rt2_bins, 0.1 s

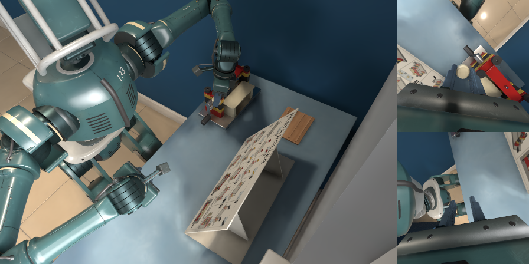R 290 -92 211, -42 49 -76, 86 -4 -51, 32. L 282 289 174, -16 -9 -98, -49 87 0, 29. Base. Camera 695 -306 950, -39 46 -80, 81 58 -7

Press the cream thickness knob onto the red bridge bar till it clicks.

0 128 128 128 128 128 128 180 122 146 130 128 130 107 216 128 128 128
